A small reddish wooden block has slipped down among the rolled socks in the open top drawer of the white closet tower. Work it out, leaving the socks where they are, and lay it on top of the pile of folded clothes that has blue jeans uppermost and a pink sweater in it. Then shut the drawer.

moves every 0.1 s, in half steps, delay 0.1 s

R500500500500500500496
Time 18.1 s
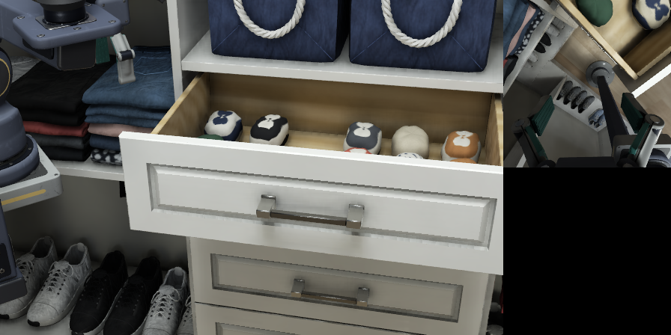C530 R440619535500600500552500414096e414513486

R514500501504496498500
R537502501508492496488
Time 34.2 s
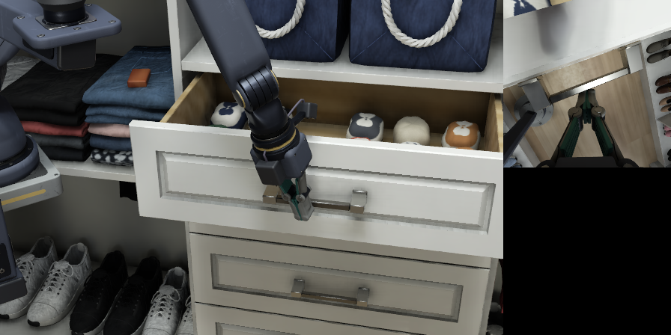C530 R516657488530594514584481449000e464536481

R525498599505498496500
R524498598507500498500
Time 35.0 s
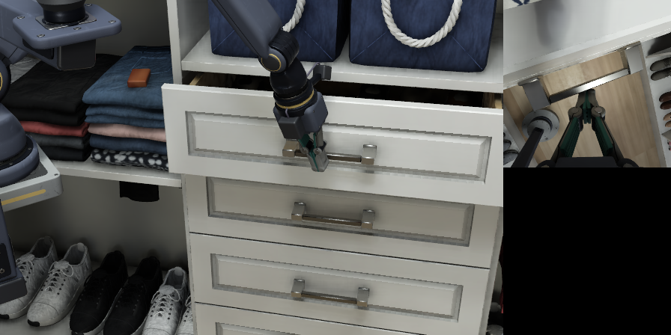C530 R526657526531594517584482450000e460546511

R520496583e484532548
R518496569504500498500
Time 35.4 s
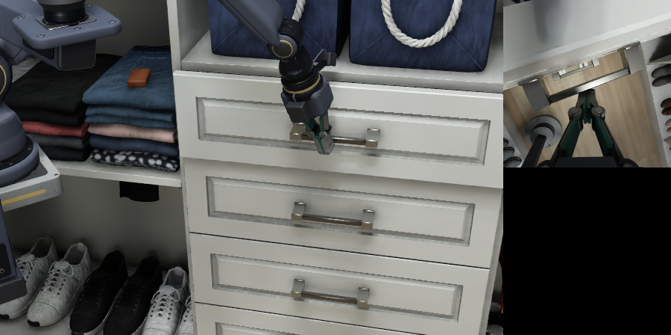C530 R529657540531593518584482449000e457553522

R506496525
hold
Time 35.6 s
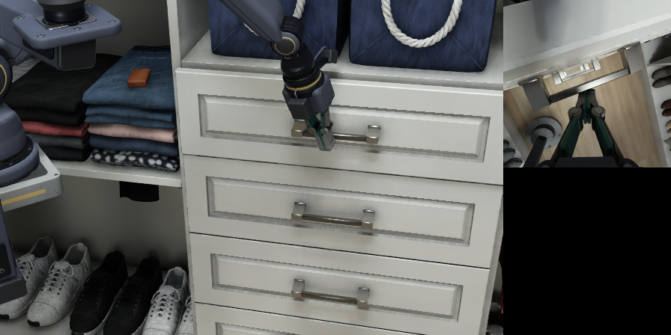C530 R530657543531593518584482449000e456555524

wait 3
R503496512
R505496514
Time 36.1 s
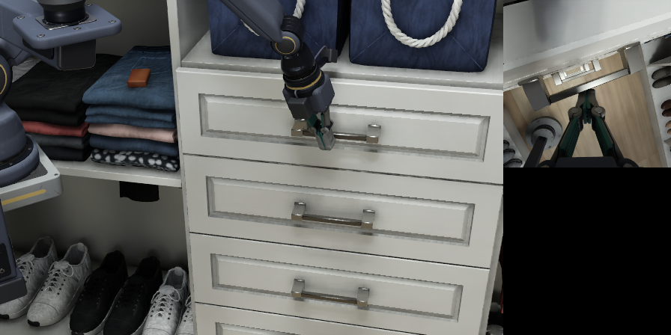C530 R530657543531593518584482449000e456555524

R505496516
hold
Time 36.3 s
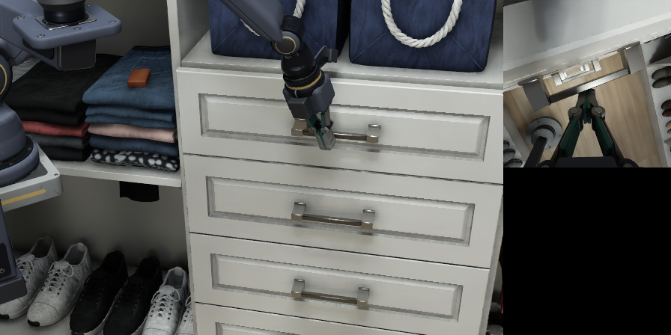C530 R530657543531593519584482449000e456555524

R505496514
R505496514
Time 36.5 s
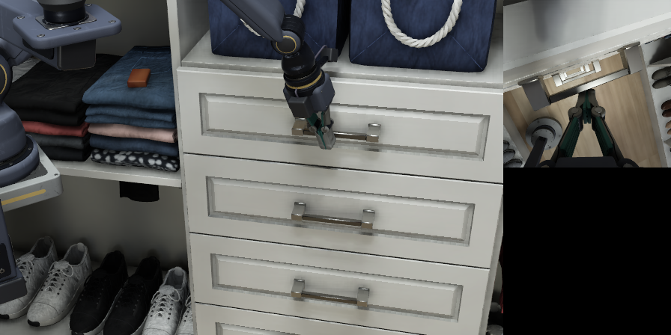C530 R530657544531593519584482449000e456555525

R505496516
R506496519
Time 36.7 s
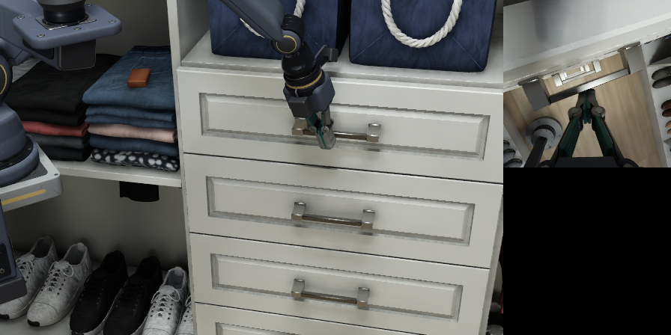C530 R530657544531593518584482449000e456556525

hold
R500500500500500500500
